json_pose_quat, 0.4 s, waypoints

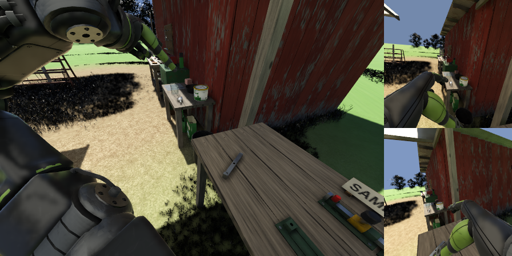R 422 -110 405, 3 83 -56, 87 26 43, 96, tips 15 -12 123, 23 106 124, 6 106 125, -10 40 66, -21 39 60. L 342 375 506, 78 -2 -63, -31 -88 -36, 96, tips 15 12 123, 23 -106 124, 6 -106 125, -10 -40 67, -21 -39 60. Base. Head 41 35. Camera 87 57 548, 62 53 -58, 65 -76 0
{"right": {"position": [0.422, -0.110, 0.405], "rotation": [0.224, -0.449, -0.761, -0.411], "gripper": 0.096, "thumb": [0.015, -0.012, 0.123], "index": [0.023, 0.106, 0.124], "middle": [0.006, 0.106, 0.125], "ring": [-0.010, 0.040, 0.066], "little": [-0.021, 0.039, 0.060]}, "left": {"position": [0.342, 0.375, 0.506], "rotation": [0.097, -0.873, 0.226, -0.421], "gripper": 0.096, "thumb": [0.015, 0.012, 0.123], "index": [0.023, -0.106, 0.124], "middle": [0.006, -0.106, 0.125], "ring": [-0.010, -0.040, 0.067], "little": [-0.021, -0.039, 0.060]}, "base": [0.000, 0.000, 0.000], "head": [0.708, 0.619]}

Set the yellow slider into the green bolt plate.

{"right": {"middle": [0.005, 0.106, 0.125], "little": [-0.021, 0.039, 0.061]}, "left": {"position": [0.374, 0.428, 0.435], "rotation": [-0.084, -0.898, 0.108, -0.419], "middle": [0.005, -0.106, 0.125], "ring": [-0.010, -0.041, 0.067], "little": [-0.021, -0.039, 0.061]}}
